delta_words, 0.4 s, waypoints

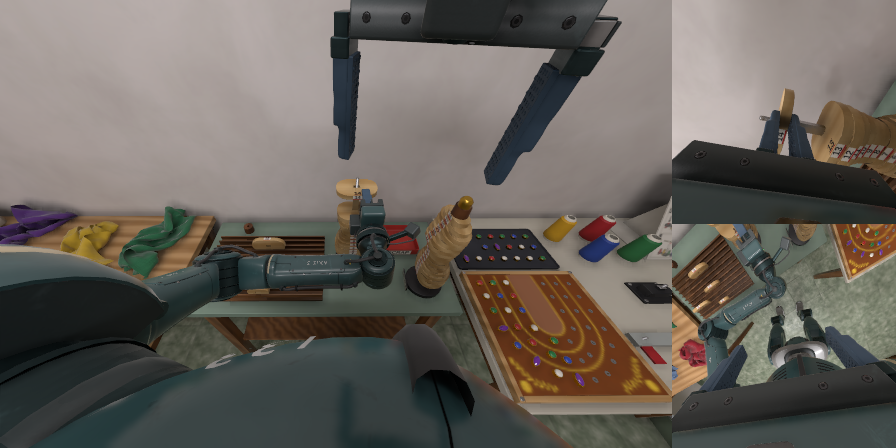R 67 92 170, 0 100 0, 95 0 -32, 110. L 75 359 440, -1 -1 100, 1 100 1, 13. Base. Head 18 46. Camera 1432, 0 72 69, 100 0 0

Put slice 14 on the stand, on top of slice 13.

R right 0 L right 1 down 44 near 1 tipaway 0 close 5
